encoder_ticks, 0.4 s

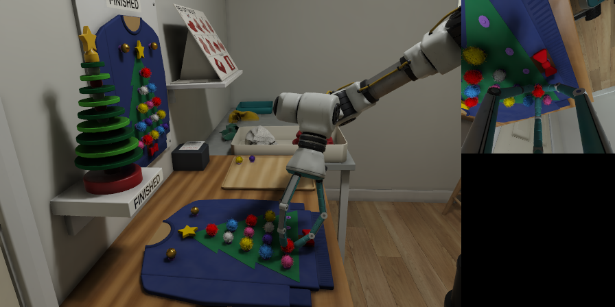R joints 51 29 -64 109 -127 77 129, 466 88 861, 23 39 -89, -52 83 22, 22, tips 0 -16 199, 14 8 199, -16 9 199. Torso joints 386. Base. Camera 466 717 1281, 17 -93 -32, -98 -16 -6
2628,2375,1318,3292,608,2928,3516,22,0,-16,199,14,8,199,-16,9,199,386,0,0,2048

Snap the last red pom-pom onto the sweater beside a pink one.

2624,2375,1316,3286,604,2921,3512,6,0,-9,197,6,6,196,-7,4,196,386,0,0,2048
